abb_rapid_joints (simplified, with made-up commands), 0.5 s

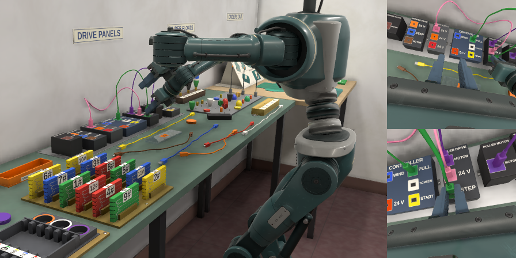R joints 82 16 -108 82 37 -61 90, 618 -40 867, 70 0 -71, 0 -100 0, 13. L joints 90 46 -93 122 43 -78 82, 522 153 1008, 72 0 -69, 0 -100 0, 28. Torso joints 392. Base. Camera -245 1430 1282, 40 -88 -28, -90 -42 4
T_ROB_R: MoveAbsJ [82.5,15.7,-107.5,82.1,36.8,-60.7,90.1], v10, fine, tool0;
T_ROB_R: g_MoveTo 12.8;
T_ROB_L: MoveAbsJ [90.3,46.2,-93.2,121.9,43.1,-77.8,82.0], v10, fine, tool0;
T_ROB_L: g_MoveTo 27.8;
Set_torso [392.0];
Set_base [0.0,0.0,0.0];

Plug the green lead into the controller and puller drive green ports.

T_ROB_R: MoveAbsJ [79.8,13.7,-108.9,76.8,37.9,-57.3,89.0], v50, fine, tool0;
T_ROB_R: g_MoveTo 0.0;
T_ROB_L: MoveAbsJ [90.2,45.9,-93.2,121.1,43.4,-77.4,81.6], v10, fine, tool0;
Set_torso [390.5];
Set_base [-0.1,0.0,0.0];
